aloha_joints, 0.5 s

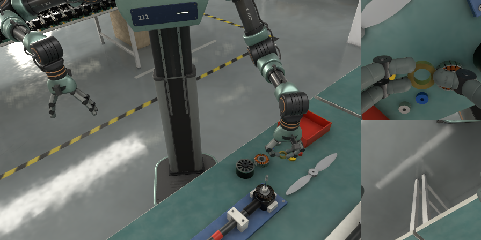R joints -19 80 136 69 -83 -45, 321 -352 294, 0 0 -100, 0 100 0, 126, tips 0 -75 146, 12 74 147, -12 74 147. L joints 3 21 88 21 -91 88, 432 370 86, -1 0 -100, -2 -100 0, 19, tips 0 21 129, 12 -13 130, -12 -17 130. Torso joints 889. Base. Camera 1121 47 868, -77 -3 -64, 4 99 -10
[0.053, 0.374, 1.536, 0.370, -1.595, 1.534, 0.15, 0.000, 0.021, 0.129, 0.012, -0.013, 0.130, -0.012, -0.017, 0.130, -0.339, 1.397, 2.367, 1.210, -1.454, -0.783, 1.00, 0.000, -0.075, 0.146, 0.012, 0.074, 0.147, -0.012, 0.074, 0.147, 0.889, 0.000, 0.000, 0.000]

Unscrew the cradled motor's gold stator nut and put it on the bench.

[0.002, 0.374, 1.325, 0.378, -1.344, 0.767, 0.04, 0.000, 0.013, 0.125, 0.012, -0.009, 0.127, -0.012, -0.008, 0.126, -0.339, 1.397, 2.367, 1.210, -1.454, -0.783, 1.00, 0.000, -0.075, 0.146, 0.012, 0.074, 0.147, -0.012, 0.074, 0.147, 0.889, 0.000, 0.000, 0.000]
